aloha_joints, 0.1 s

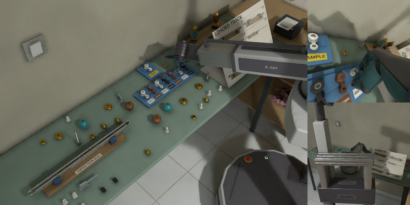R joints 7 74 132 -38 -63 81, 678 -173 43, -1 0 -100, 29 -96 0, 4, tips 17 31 104, 18 64 105, 6 36 86, -8 31 78, -17 31 68. Torso joints 693. Base. Camera 292 1058 1203, 26 -62 -74, -92 -39 0
[0.120, 1.289, 0.132, -0.669, -1.106, 1.408, 0.04, 0.017, 0.031, 0.104, 0.018, 0.064, 0.105, 0.006, 0.036, 0.086, -0.008, 0.031, 0.078, -0.017, 0.031, 0.068, 0.693, 0.000, 0.000, 0.000]

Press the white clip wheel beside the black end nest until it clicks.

[0.121, 1.288, 0.132, -0.670, -1.104, 1.408, 0.07, 0.017, 0.030, 0.105, 0.018, 0.065, 0.105, 0.006, 0.036, 0.087, -0.008, 0.031, 0.077, -0.017, 0.032, 0.070, 0.693, 0.000, 0.000, 0.000]
